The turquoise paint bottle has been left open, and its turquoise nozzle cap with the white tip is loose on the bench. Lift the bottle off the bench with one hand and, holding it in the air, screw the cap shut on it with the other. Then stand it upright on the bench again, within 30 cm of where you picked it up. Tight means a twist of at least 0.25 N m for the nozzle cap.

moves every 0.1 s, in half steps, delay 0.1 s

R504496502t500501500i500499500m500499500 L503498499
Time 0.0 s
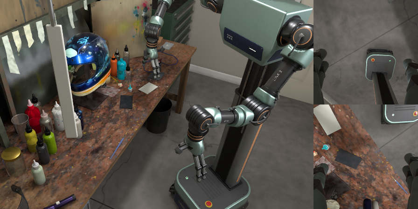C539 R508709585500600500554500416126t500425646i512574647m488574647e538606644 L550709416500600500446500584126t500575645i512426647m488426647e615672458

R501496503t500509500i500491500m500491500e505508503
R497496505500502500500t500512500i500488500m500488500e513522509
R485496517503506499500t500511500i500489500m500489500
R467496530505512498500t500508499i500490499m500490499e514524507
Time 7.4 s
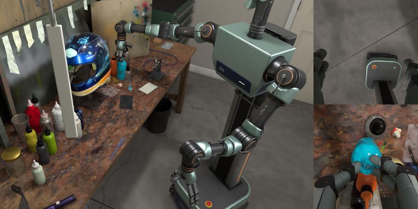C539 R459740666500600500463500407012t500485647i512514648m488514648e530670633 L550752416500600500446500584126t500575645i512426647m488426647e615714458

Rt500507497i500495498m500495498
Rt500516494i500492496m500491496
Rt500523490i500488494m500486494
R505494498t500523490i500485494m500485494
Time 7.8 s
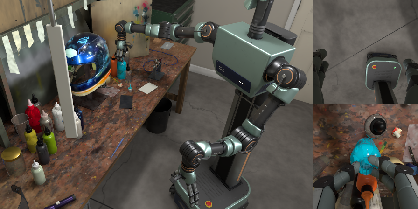C539 R459740666500600500463500407009t500485646i512512647m488512647e530670633 L550752416500600500446500584126t500575645i512426647m488426647e615714458

R504486500t500521490m500484493
R504466500i500485493
R503442499
R505418498
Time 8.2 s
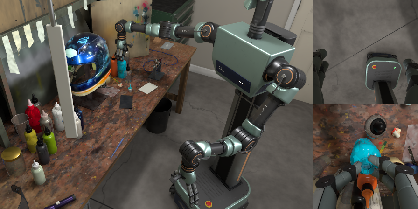C539 R459737666500600500463500407008t500487645i512512647m488513647e532668636 L550752417500600500446500584126t500575645i512426647m488426647e615714458

R505402498
R505396498
R506400496
R504406488
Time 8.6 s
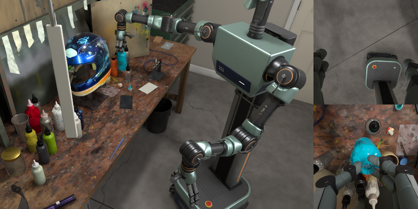C539 R458718666500600500463500407008t500487645i512512647m488513647e535658641 L550752416500600500446500584126t500575645i512426647m488426647e615714458

R503412477501496498500
R500428451504492496500
R501448427509488496500
R507468405510484494500
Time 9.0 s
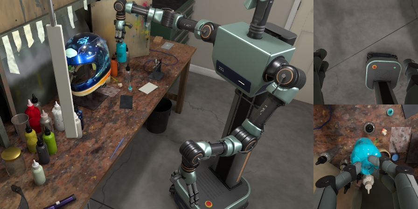C539 R458702659502600503467503406008t500487645i512512647m488513647e535654641 L550752417500600500446500584126t500575645i512426647m488426647e615714458

R515480394511482492500
R525490387508480493500
R531498393508482493500
R540506397505482494500
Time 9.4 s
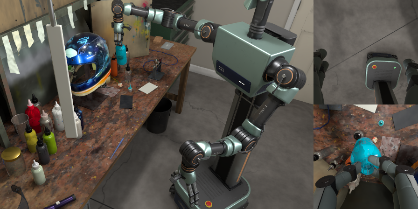C539 R460699638505599511480512403008t500487645i512512647m488513647e535655642 L550752416500600500446500584126t500575645i512426647m488426647e615714458

R545512397503480495500
R548516399500480496500 L502498501502502501500
R546520400496480496500 L498496504503504504500
R543524401492480498500 L490492506507508508500
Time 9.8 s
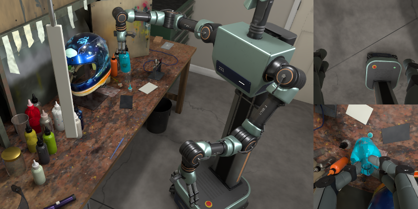C539 R468702617507599514494515401008t500487645i512512647m488513647e536658641 L550752417500600501447500585126t500575645i512426647m488426647e615714457

R537528400488480501500 L483490512510514512500
R527530406487480504500 L476486517514522516500
R518532402481478506500 L471482521519526521500t500496500i500504500m500504500
R508532403479478510500 L467480521520528523500t500488500i500512500m500512500
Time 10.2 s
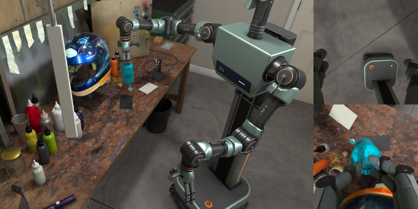C539 R474709596504600507509507401008t500487645i512512647m488513647e535670637 L545750420491599509458488590126t500575645i512426647m488426647e615713455

R498532405479478510500 L467482521518528522500t500488500i500512500m500512500
R490532403480478513500 L466484523517528524500t500490500i500511500m500511500
R485528405482480513500 L468484524516526526500t500493500i500511500m500511500
R482526402484480514500 L466482523515526528500t500494500i500509500m500509500
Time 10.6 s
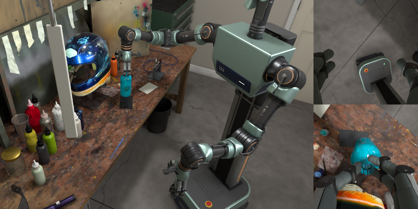C539 R473716576497600493524494403008t500487645i512512647m488513647e534687625 L537746425479595524480471594105t500562646i512440647m488440647e614712452

R481526399484480514500 L468482524514526530500t500494500i500504500m500504500
R484522398487482513500 L469482522513526531500i500499500m500499500
R487520397490484511500 L469484522513524531500t500496501i500507500m500507500
R490516394493484510500 L466484523512522530500t500501500i500502500m500502500
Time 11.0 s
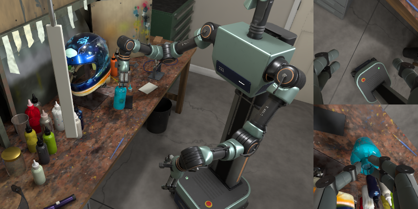C539 R468722555490598482538487408008t500487645i512512647m488513647e533700604 L530743430466586539505461592093t500555646i512446647m488446647e615711450

R491514393495482506500 L466484523511522532500t500498500i500502500m500502500
R496510391496482504500 L468482524510522534500t500482499i500512500m500512500
R503504392496484503500 L468482524510522534500t500498499i500499499m500499499
R509500393500484500500 L468482524508520533500
